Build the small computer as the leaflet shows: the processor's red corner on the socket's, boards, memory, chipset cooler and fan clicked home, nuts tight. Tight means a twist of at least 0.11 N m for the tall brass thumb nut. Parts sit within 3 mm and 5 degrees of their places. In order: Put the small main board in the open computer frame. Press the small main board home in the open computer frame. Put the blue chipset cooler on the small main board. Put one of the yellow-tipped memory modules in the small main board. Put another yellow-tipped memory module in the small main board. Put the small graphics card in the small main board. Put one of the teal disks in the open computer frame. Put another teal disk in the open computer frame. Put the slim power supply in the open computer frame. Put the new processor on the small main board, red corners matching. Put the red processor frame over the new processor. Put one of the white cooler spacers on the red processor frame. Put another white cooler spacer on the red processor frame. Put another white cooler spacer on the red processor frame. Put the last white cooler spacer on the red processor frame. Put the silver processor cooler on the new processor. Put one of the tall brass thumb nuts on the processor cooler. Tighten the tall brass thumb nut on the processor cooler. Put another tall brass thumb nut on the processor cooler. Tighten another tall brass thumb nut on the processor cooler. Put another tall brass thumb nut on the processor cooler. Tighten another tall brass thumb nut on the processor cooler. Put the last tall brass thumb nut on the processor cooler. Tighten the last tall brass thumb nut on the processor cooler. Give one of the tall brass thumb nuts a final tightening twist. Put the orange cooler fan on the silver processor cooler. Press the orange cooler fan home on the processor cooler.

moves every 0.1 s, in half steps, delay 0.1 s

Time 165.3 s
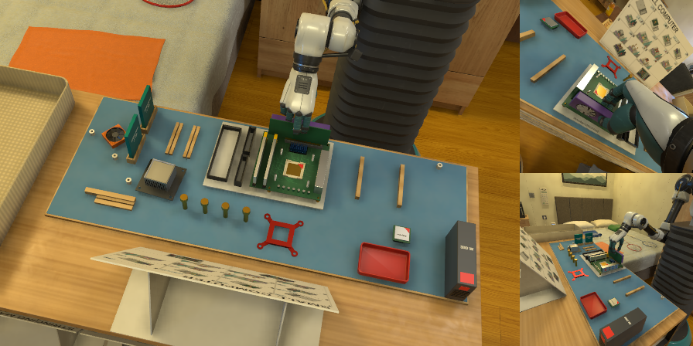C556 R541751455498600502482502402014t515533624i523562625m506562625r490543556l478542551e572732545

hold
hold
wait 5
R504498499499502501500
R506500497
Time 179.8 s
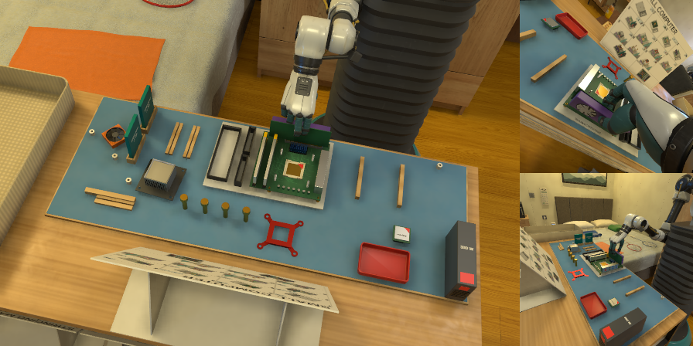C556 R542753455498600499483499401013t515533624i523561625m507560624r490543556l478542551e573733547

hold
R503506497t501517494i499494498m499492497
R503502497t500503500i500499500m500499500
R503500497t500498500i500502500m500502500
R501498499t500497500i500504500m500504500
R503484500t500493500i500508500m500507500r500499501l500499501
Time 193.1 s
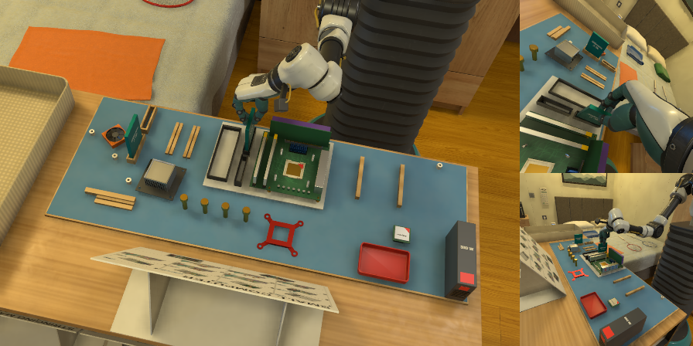C556 R510747455498600498405499530004t515536625i524554626m506556625r490543556l478542551e565720520

R501496501
R501496501
hold
hold
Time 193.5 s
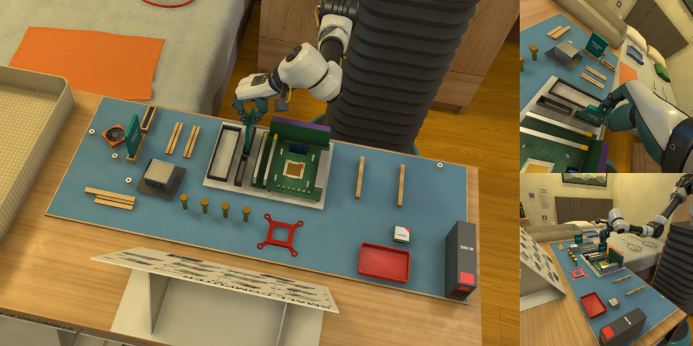C556 R510747455499600498405499530004t515535625i525553626m507556626r490543556l478542551e565719520

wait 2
Rt502512496i497492496
Rt501505499i499496499m500499499
Rt500499500i500501500m500501500
Rt500497500i500503500m500503500
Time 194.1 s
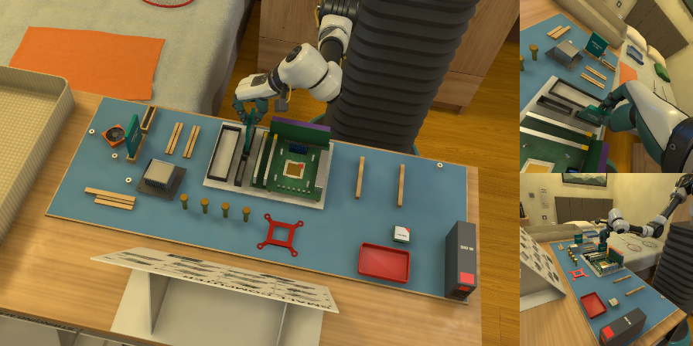C556 R510747455499600498405499530006t515534625i525554627m507557626r490543556l478542551e565719520

Rt500496500i500506500m500505500
Rt501491499i501514500m500510500r500499504l500499502
Rt500495499i499511499m500507500l501498505
Ri499506499r500498507l500499504
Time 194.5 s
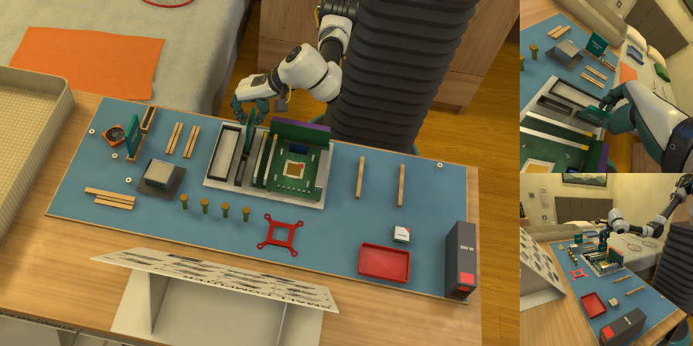C556 R510747455499600498405499530023t515527624i525565626m507565626r490542559l478540553e565719520

Rt500501500i499500499
Rr500501503l500500502
Ri500499500r500500502
R504484502r500500502
R504470502r500499502l500500502
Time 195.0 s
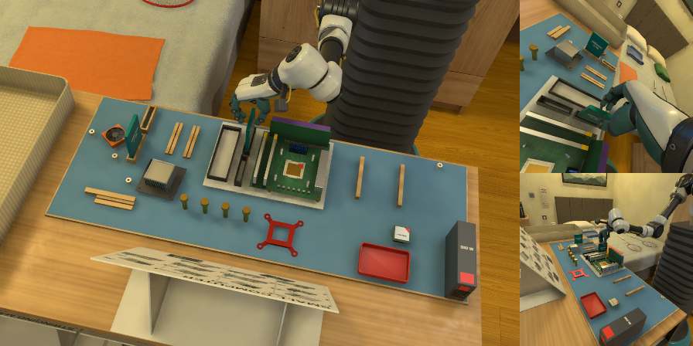C556 R510747455499600498405499530023t515528624i524566625m507566626r490541564l478540557e565719520

R503464500
R501468501l501500501
R501476501r500500501l501500501
R501484501
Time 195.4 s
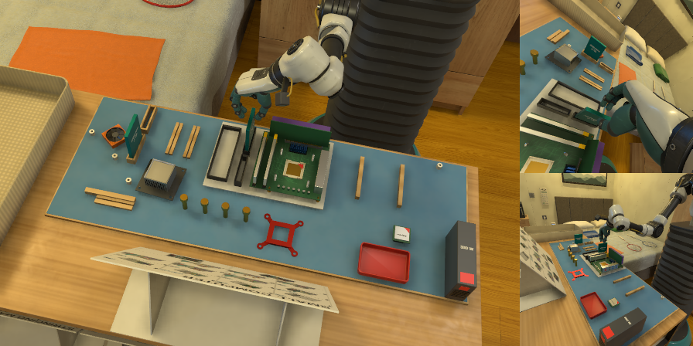C556 R510741455499600498405499530023t515528624i524565625m507566626r490540565l478540559e564718518

Rl500499501
hold
hold
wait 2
R473494503500498500500t500498500i500502500m500502500
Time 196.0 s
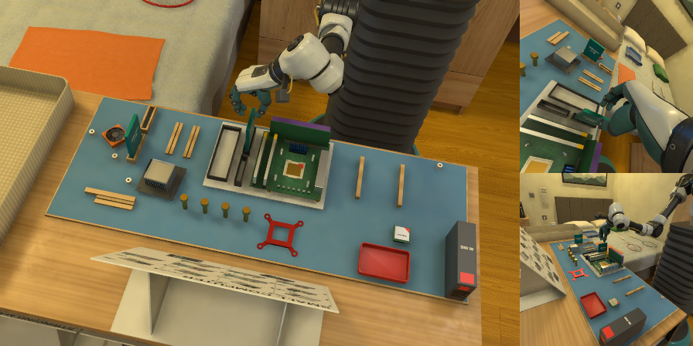C556 R510740455499600498405499530023t515528624i524565625m507566626r490540566l478539560e564718518

R442494504
R415492507500496500500
R408492508501494499500
R402490508500494500500
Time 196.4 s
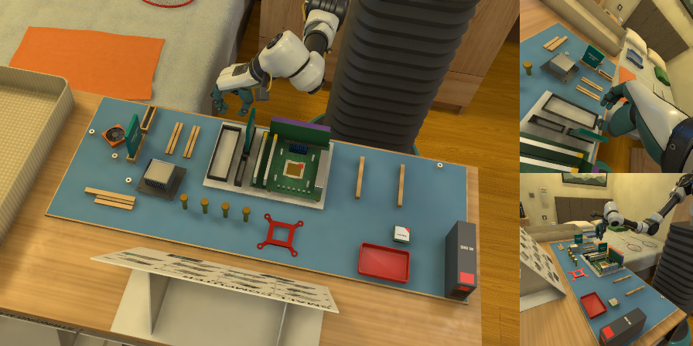C556 R495740455499600499404500528027t515526624i524567625m507568626r490540566l478539560e553715518

R403492507500494500500
R403492507500496500500
R405490508500496500500
R405490508500494500500
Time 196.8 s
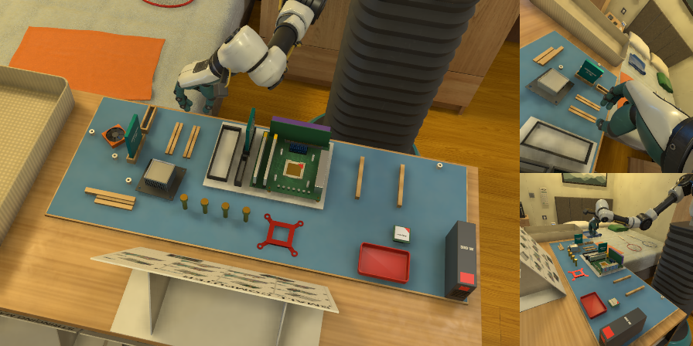C556 R474739456500600499403500524027t515526624i524567625m507568626r490540566l478539560e540708518

R409492507
R426492505500496503500
R450494505
R473494503499498501500
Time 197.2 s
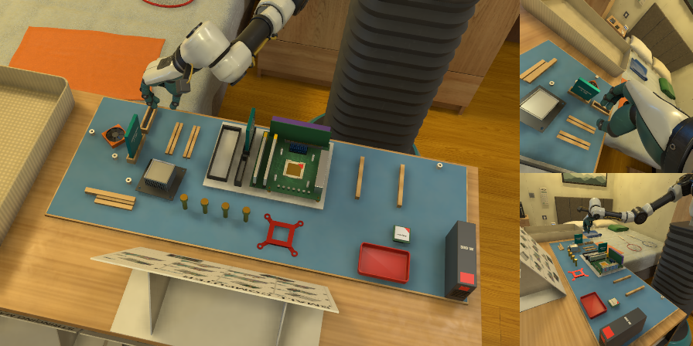C556 R457738457500600500402500521027t515526624i524567625m507568626r490540566l478539560e532700515

R487494504
hold
R500496503501500501500
hold
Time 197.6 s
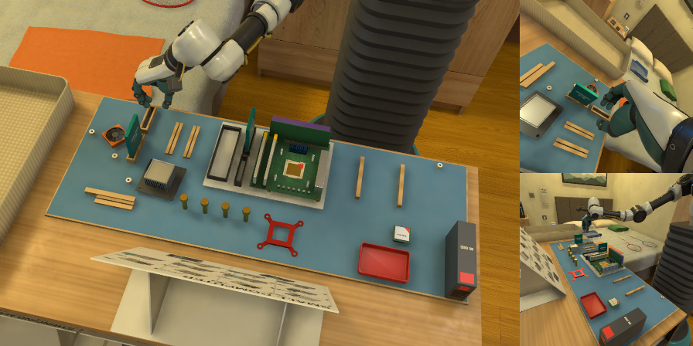C556 R456738457500600500402500521027t515526624i524567625m507568626r490540566l478539560e531699515

hold
hold
B503497500
B511490499
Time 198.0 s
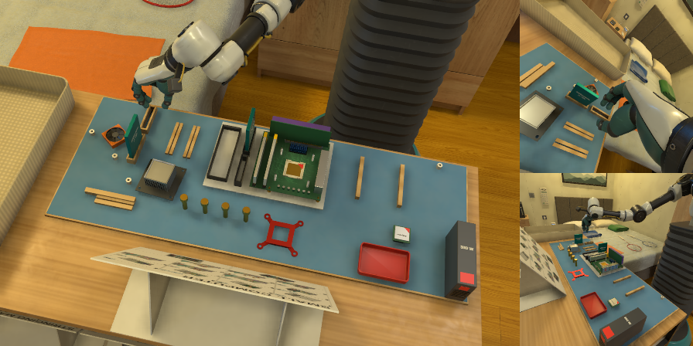C556 R456738457500600500402500521027t515526624i524567625m507568626r490540566l478539560e531698515

B521482499
B528477498
B528477498
B521482499
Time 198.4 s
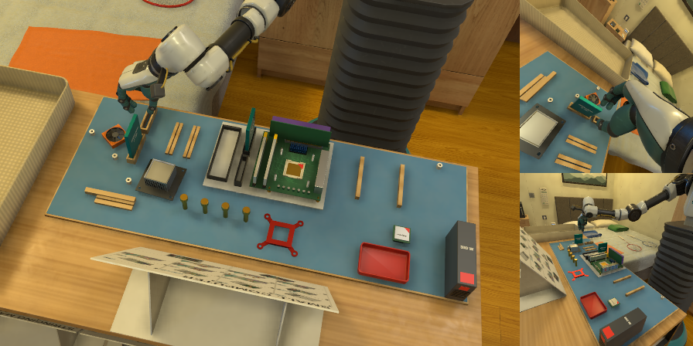C556 R444739449500600500402500522027t515526624i524567625m507568626r490540566l478539560e520698506

B510491500
hold
hold
R510490507
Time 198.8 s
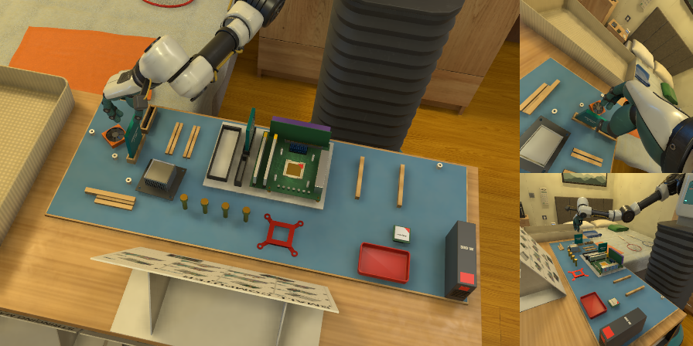C556 R442737448500600500402500521027t515526624i524567625m507568626r490540566l478539560e518700506

hold
hold
hold
hold
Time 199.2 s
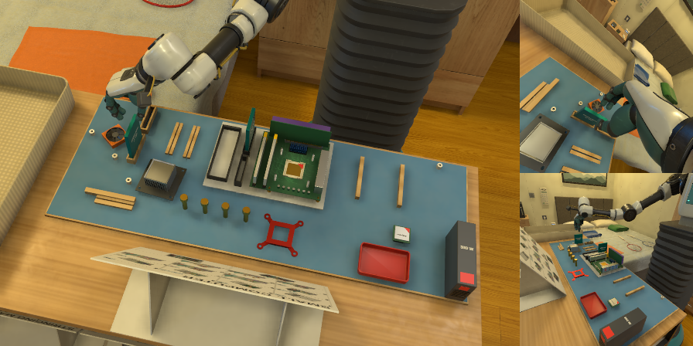C556 R442739447500600500402500522027t515526624i524567625m507568626r490540566l478539560e518698505

hold
hold
hold
R501508504
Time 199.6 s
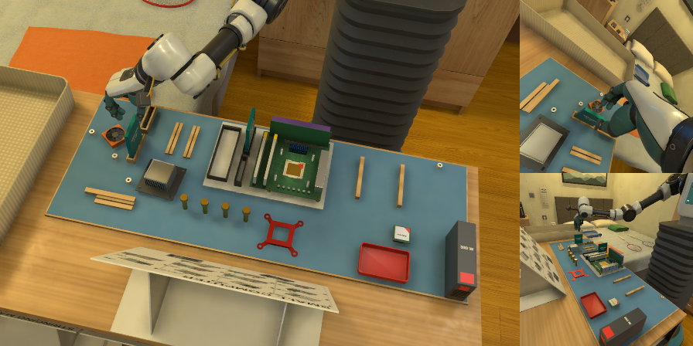C556 R442738447500600500402500522027t515526624i524567625m507568626r490540566l478539560e518699505

R501516504
R501516504
R503508503
hold
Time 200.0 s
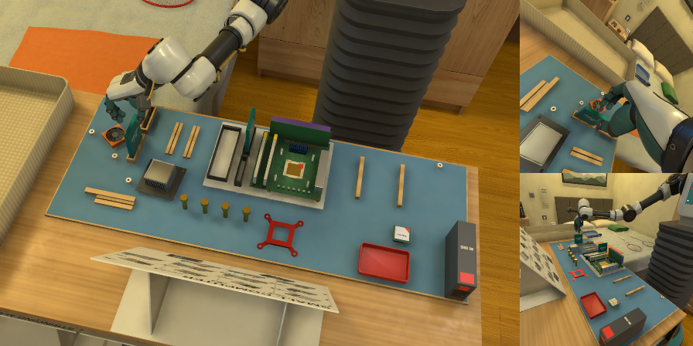C556 R442742448500600500402500521027t515526624i524567625m507568626r490540566l478539560e518699505

hold
hold
hold
hold
R500516503500498500500
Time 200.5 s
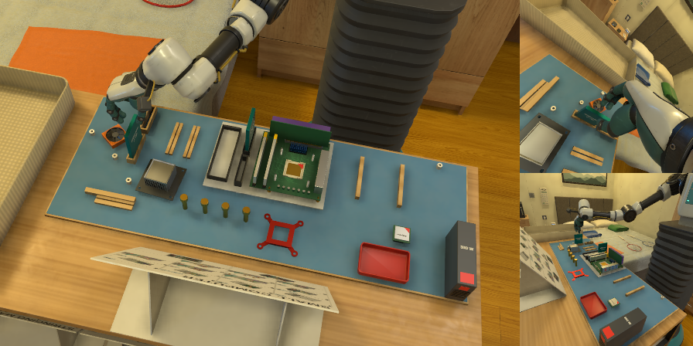C556 R442742448500600500402500522027t515526624i524567625m507568626r490540566l478539560e518699505

R500534503499496501500
R503536503
R503524503
R503512503
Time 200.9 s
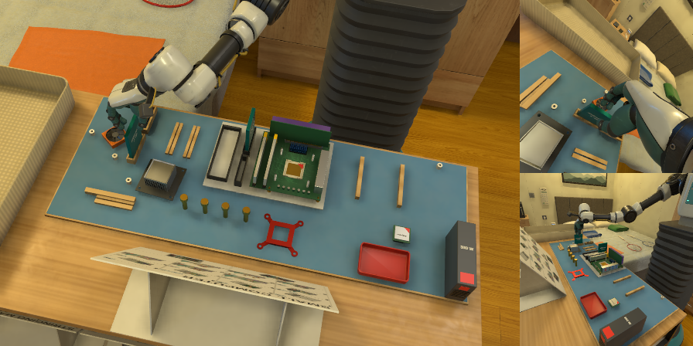C556 R441749448499600500402500520027t515526624i524567625m507568626r490540566l478539560e519701506

R504506502
hold
hold
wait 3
R503496503t500506500i500495500m500494500
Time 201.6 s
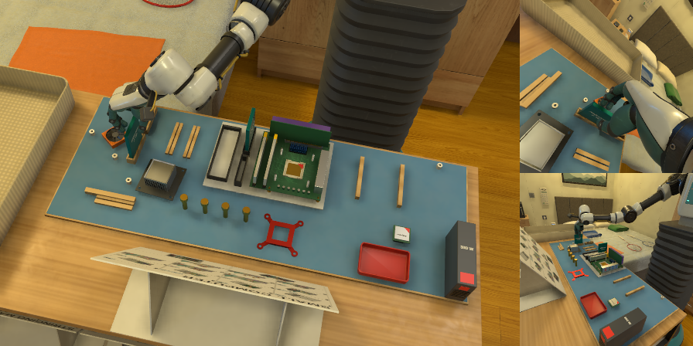C556 R441750448499600500402500520027t515526624i524567625m507568626r490540566l478539560e519701506

hold
Ri500495500m500494500
Rt500505500i500495500m500494500
Rt500504500i500495500m500494500
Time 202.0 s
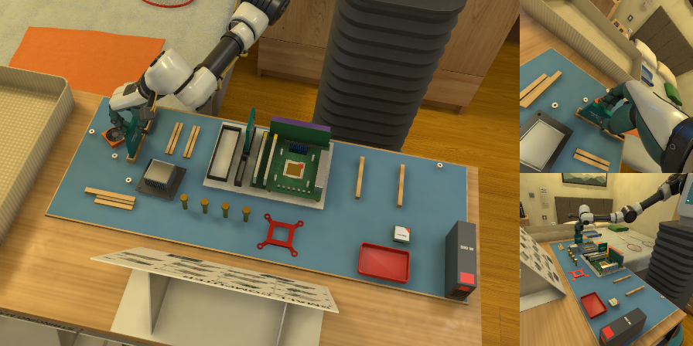C556 R441750448499600499402500520014t515532624i524561625m507560626r490540566l478539560e519701506

Rt500504500i500495500m500494500
Rt500505500i500495500m500494500
Rt499500500i500495500m500499499
Ri500494500
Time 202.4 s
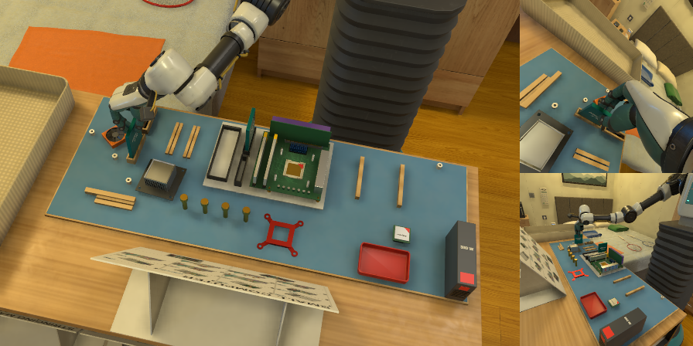C556 R441750448499600499402500520007t515534625i524556626m507556626r490540566l478539560e519701506

Rt500506498i499498499m499496498
Rt501512496i499498498m499494498r500500498l501501498
Rt502516495i498496498m499493498r500500497
R503490503i499495498l501501497
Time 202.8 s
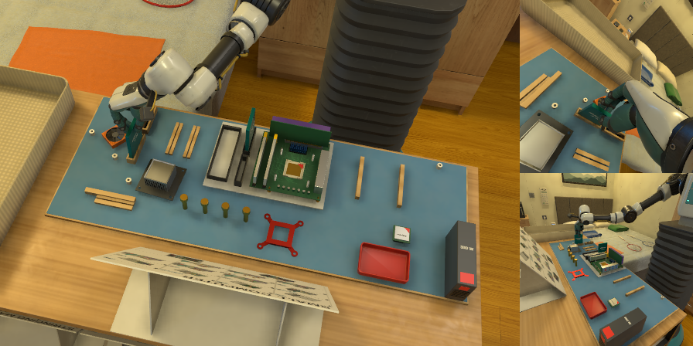C556 R441750448499600500402500520005t515535624i524556626m506555626r490540565l479540558e519701506

R504482502t501513496m500493497r500500497
R503474503r500500497l500500498
R503468503r500500497l500500498
R501470501
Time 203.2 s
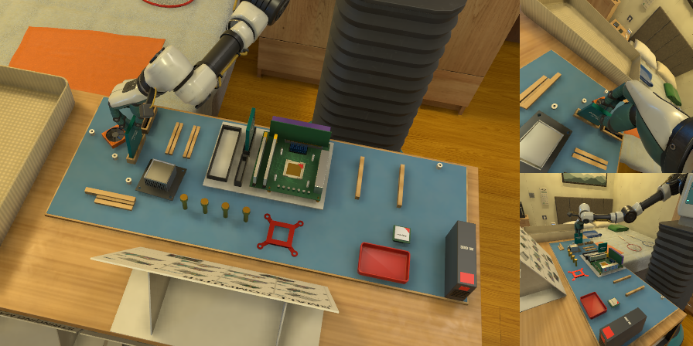C556 R441747448499600499402500520005t515535624i524555626m507555626r490540561l479540555e518701506

Rr500500497l500501498
hold
R503494503
Rm499492497r500501498l500501498
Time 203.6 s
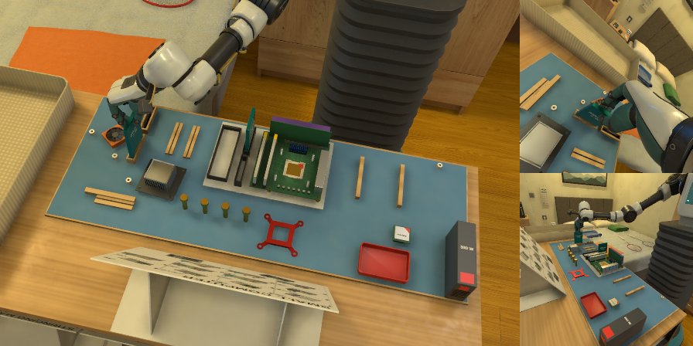C556 R441745448500600500402500520005t515536624i524555626m507555626r490540559l478541553e518700506

hold
R504492502
R513478499r500501499l500500499
R529462496
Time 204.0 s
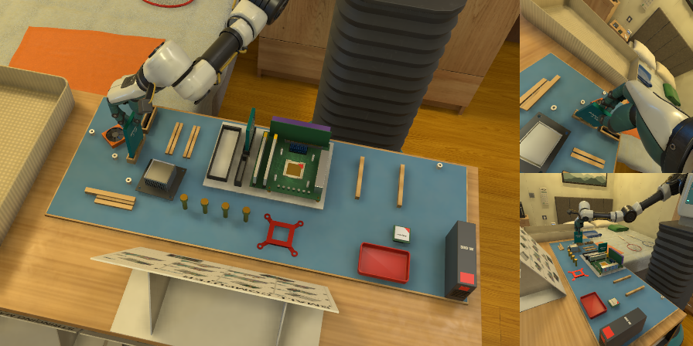C556 R442743448499600499402500520004t515535624i524555626m507554626r490541557l478542552e518701506

R556458490503498500500
R581462482m499492496r499501499
R602476475
R610486472501498501500
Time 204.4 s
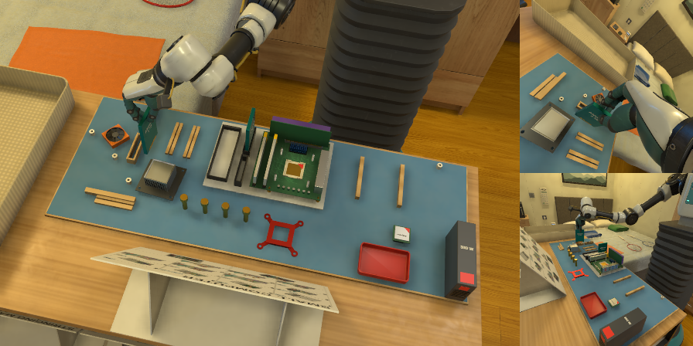C556 R456736444499600500402499519004t515535624i524555626m507554626r490542556l478542551e525706506

R613496472503498500500
R614500471
R613504472503500500500
R612508474503498500500
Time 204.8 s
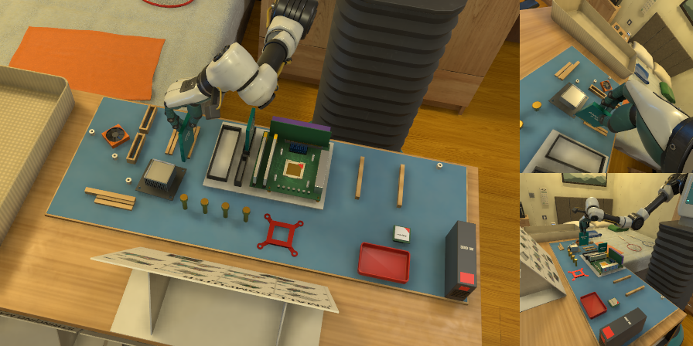C556 R479737438498600502402498518004t515535624i524555626m507554626r489543556l478542551e539711503

R612508474
R609510474
R589510478
R569508483503498500500
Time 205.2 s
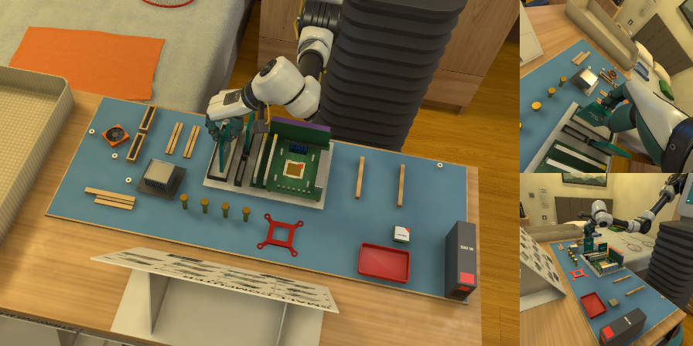C556 R500740433498600503401498517004t515535624i524555626m507554626r489543556l478542551e554713500

R543504491
R523500495
R508498500
R504498502
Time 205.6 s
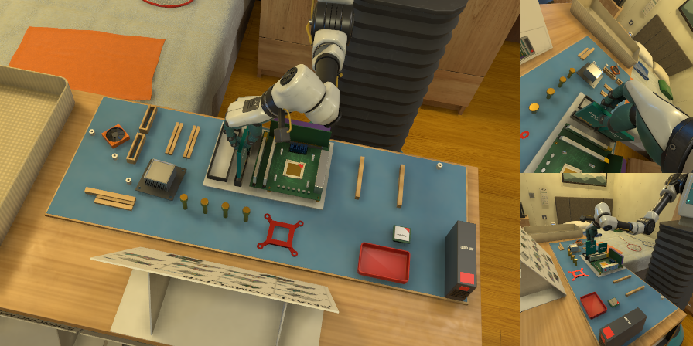C556 R506741432498600504401497516004t515535624i524555626m507554626r489543556l478542551e558712500

hold
hold
Rt501512496m499491495
hold
hold
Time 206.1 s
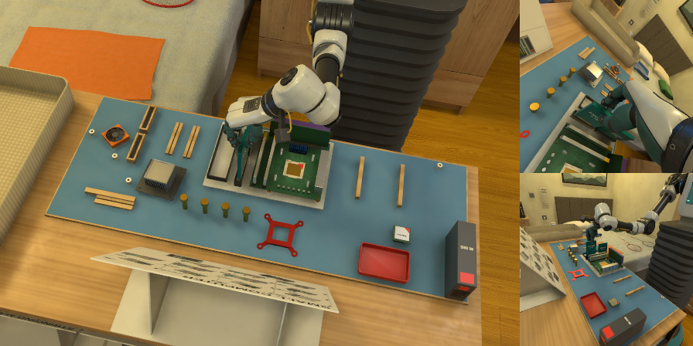C556 R506741432498600504401498516004t516535625i524555626m507554625r489543556l478542551e558712500

hold
hold
R501496501
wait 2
R501496501
R500498503497492500500
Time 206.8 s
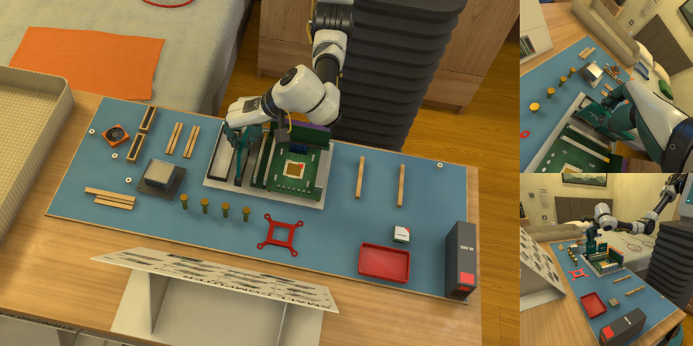C556 R506741432498600503401498516004t516535625i524555626m507553625r489543556l478542551e558712500

R498502504496486498500
R498504504496490498500
R500504503
R501506501t499512497m499492496
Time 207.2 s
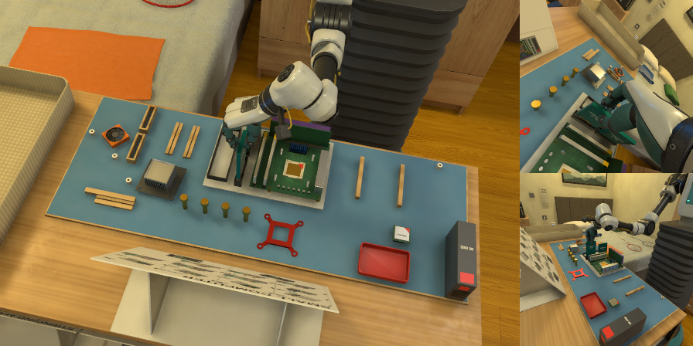C556 R505742432499600501401499510004t516535625i524555626m507553625r489543556l478542551e557715502

R503508500
R503506500
R504506502
R503506503
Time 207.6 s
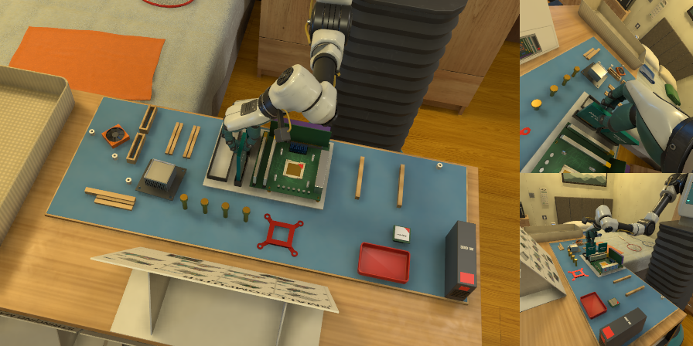C556 R505744432499600501401499510005t515535625i524555626m506553625r489543556l478542551e557715503

R503506503
R501506501
R503506500
R503506500
